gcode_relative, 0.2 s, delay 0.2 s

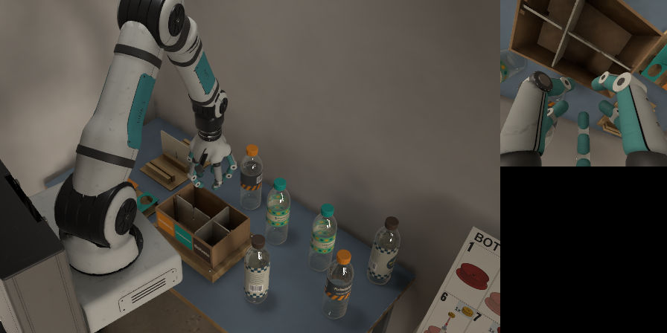R 469 236 166, 0 2 -100, 26 97 2, 48, tips 0 -32 146, 31 -10 147, 19 26 146, -19 26 146, -31 -10 146. Base. Camera -215 -757 1294, 47 57 -67, 78 -62 2

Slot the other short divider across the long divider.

G91 G1 X5.2 Y24.7 Z-2.6 A-0.1 B0.2 C-7.7 S48.1
